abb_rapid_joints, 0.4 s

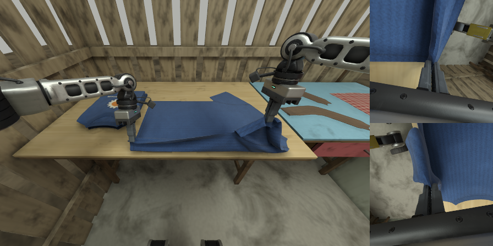R joints 111 50 -109 88 -72 95 -55, 459 -290 962, -15 0 -99, 99 0 -15, 4. L joints 92 35 -103 76 -70 97 -50, 451 208 863, -40 0 -92, -92 0 40, 4. Torso joints 349. Base. Head 0 41. Camera 124 0 1230, 75 0 -66, 0 -100 0
T_ROB_R: MoveAbsJ [111.3,50.5,-108.8,87.8,-71.5,95.4,-54.8], vmax, fine, tool0;
T_ROB_R: g_MoveTo 3.6;
T_ROB_L: MoveAbsJ [91.9,35.0,-102.8,75.9,-70.3,97.0,-50.3], vmax, fine, tool0;
T_ROB_L: g_MoveTo 3.9;
Set_torso [349.4];
Set_base [0.0,0.0,0.0];
Set_head [0.1,41.3];

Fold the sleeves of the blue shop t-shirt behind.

T_ROB_R: MoveAbsJ [106.8,42.1,-108.4,72.2,-71.5,96.2,-61.9], vmax, fine, tool0;
T_ROB_R: g_MoveTo 5.2;
T_ROB_L: MoveAbsJ [90.1,29.3,-103.0,64.3,-68.7,101.6,-55.9], vmax, fine, tool0;
T_ROB_L: g_MoveTo 0.0;
Set_base [0.0,-0.1,0.0];
Set_head [0.2,41.3];
